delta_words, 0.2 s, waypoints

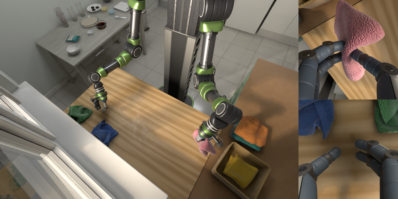R -418 963 532, -27 88 -39, -83 -1 55, 23, tips 0 -21 145, 12 20 146, -12 20 146. L 233 793 249, 12 99 1, -92 11 -38, 6, tips 0 10 143, 12 -12 145, -12 -13 145. Base. Camera 1833, -6 85 53, 100 7 0

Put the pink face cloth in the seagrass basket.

R right 0 tipaway 1 close 1t500500500i500500500m500501500 L right 66 near 26 tipaway 1 ccw 7 tipright 1 close 6t500485493i500513495m500513495 B500500500
